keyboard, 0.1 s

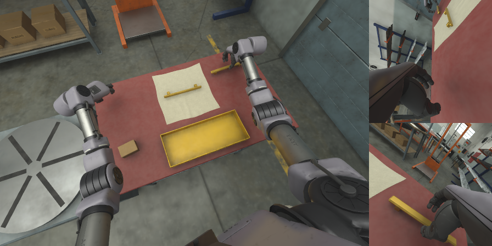R 250 660 625, 0 100 0, -37 0 93, 42, tips 15 18 124, 23 75 125, 5 75 126, -11 40 66, -27 37 59. L -399 641 399, -30 88 37, -66 9 -75, 45, tips 15 -17 124, 23 -77 126, 5 -77 125, -11 -40 66, -27 -37 60. Base. Camera 711, 0 93 36, 100 0 0

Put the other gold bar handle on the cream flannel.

R> d2 f5 w1 x11 thumb 0 4 0 index -1 -3 0 middle 0 -4 0 L> x1
